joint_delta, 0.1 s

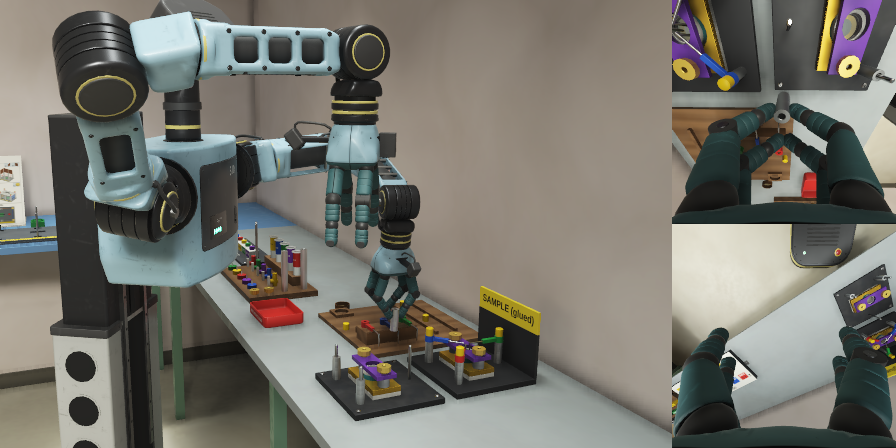R joints -10 132 31 109 -45 90 125, 389 -271 381, 0 0 -100, 0 100 0, 112, tips 19 -66 131, 19 66 131, -19 66 131, -19 -66 131. L joints 99 46 -109 115 -88 82 -80, 405 172 124, -6 9 -99, -85 -53 0, 10, tips 19 11 131, 19 -15 131, -19 -6 128, -19 6 128. Torso joints 664. Base. Camera 509 -1156 566, -16 97 -20, 99 16 1

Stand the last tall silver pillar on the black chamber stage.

R501499500500501500500500 L483382530395525503512490t500490495i500518492m500508496r500492496 B500500500
